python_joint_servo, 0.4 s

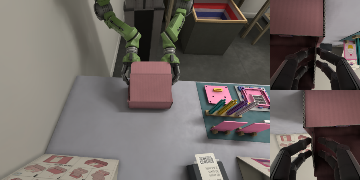R joints -35 -33 13 113 116 57 134, 461 -102 113, 89 -7 -45, 8 100 2, 14, tips 18 -15 147, 18 15 147, -18 15 147, -18 -15 147. L joints -27 -36 20 109 133 43 121, 477 98 113, 89 -5 -45, 5 100 -2, 0, tips 18 7 146, 18 -6 147, -18 -7 146, -18 6 146. Torso joints 752. Base. Camera 870 -87 661, -55 1 -84, 3 100 -1
right.servo_j([-0.616, -0.570, 0.226, 1.970, 2.019, 0.988, 2.344])
right.gripper.move(0.014)
right.move_thumb(0.018, -0.015, 0.147)
right.move_index(0.018, 0.015, 0.147)
right.move_middle(-0.018, 0.015, 0.147)
right.move_ring(-0.018, -0.015, 0.147)
left.servo_j([-0.463, -0.633, 0.347, 1.896, 2.320, 0.747, 2.119])
left.gripper.move(0.000)
left.move_thumb(0.018, 0.007, 0.146)
left.move_index(0.018, -0.006, 0.147)
left.move_middle(-0.018, -0.007, 0.146)
left.move_ring(-0.018, 0.006, 0.146)
torso.move(0.752)
base.move(0.000, 0.000, 0.000)

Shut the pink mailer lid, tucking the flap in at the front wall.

right.servo_j([-0.741, -0.698, 0.243, 2.108, 1.875, 1.185, 2.398])
right.gripper.move(0.020)
right.move_thumb(0.018, -0.018, 0.147)
right.move_index(0.018, 0.018, 0.147)
right.move_middle(-0.018, 0.018, 0.147)
right.move_ring(-0.018, -0.018, 0.147)
left.servo_j([-0.460, -0.632, 0.347, 1.893, 2.326, 0.746, 2.116])
left.move_thumb(0.018, -0.006, 0.140)
left.move_index(0.018, 0.012, 0.138)
left.move_middle(-0.018, 0.011, 0.137)
left.move_ring(-0.018, -0.011, 0.137)
